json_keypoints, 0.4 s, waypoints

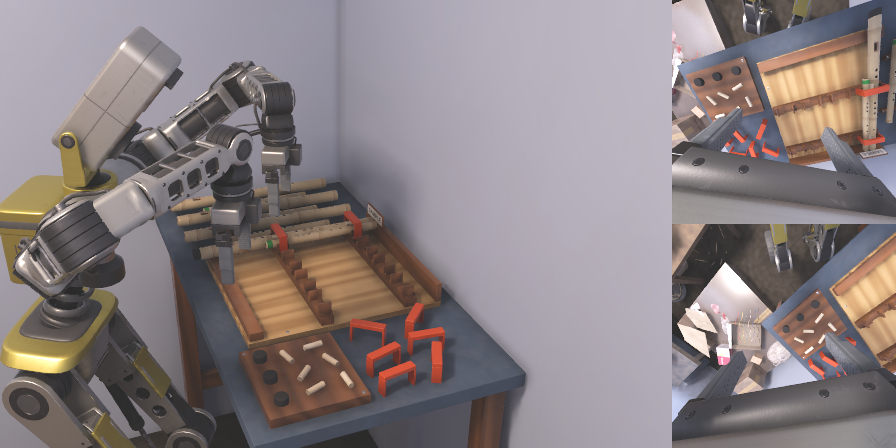R 367 -169 321, 0 0 -100, 0 100 0, 110. L 388 115 307, 0 0 -100, 0 100 0, 110. Base. Camera 685 -1314 988, -11 88 -45, 99 13 0
{"right": {"points": [366.6, -169.2, 440.7, 366.5, -234.1, 320.6, 366.5, -104.1, 320.7]}, "left": {"points": [387.6, 114.5, 427.3, 387.6, 179.5, 307.3, 387.7, 49.5, 307.3]}, "base": [0.0, 0.0, 0.000]}

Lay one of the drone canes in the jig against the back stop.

{"right": {"points": [366.1, -168.5, 441.1, 366.2, -233.4, 321.1, 366.1, -103.4, 321.2]}, "left": {"points": [386.4, 115.3, 427.3, 386.4, 180.3, 307.2, 386.5, 50.3, 307.3]}, "base": [19.3, 2.6, 0.235]}
